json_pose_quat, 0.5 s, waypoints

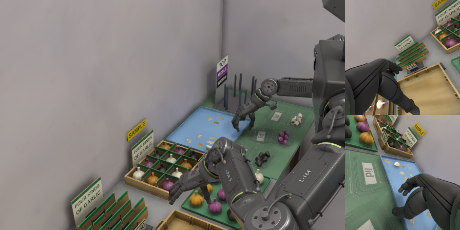R 334 -440 50, 2 1 -100, 95 31 2, 36, tips 12 15 105, 20 63 106, 5 64 105, -8 33 55, -18 33 50. L 437 181 198, 0 0 -100, -100 0 0, 81, tips 13 10 103, 18 -89 104, 3 -90 105, -11 -90 102, -24 -88 86. Base. Camera 264 1099 1033, 20 -83 -52, -98 -22 -3
{"right": {"position": [0.334, -0.440, 0.050], "rotation": [0.004, 0.588, 0.809, 0.011], "gripper": 0.036, "thumb": [0.012, 0.015, 0.105], "index": [0.020, 0.063, 0.106], "middle": [0.005, 0.064, 0.105], "ring": [-0.008, 0.033, 0.055], "little": [-0.018, 0.033, 0.050]}, "left": {"position": [0.437, 0.181, 0.198], "rotation": [0.000, 0.707, -0.707, -0.001], "gripper": 0.081, "thumb": [0.013, 0.010, 0.103], "index": [0.018, -0.089, 0.104], "middle": [0.003, -0.090, 0.105], "ring": [-0.011, -0.090, 0.102], "little": [-0.024, -0.088, 0.086]}, "base": [0.000, 0.000, 0.000]}

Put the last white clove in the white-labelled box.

{"right": {"position": [0.456, -0.346, 0.048], "rotation": [0.009, 0.457, 0.889, 0.022], "little": [-0.018, 0.033, 0.049]}, "left": {"rotation": [0.000, 0.707, -0.707, 0.000]}}
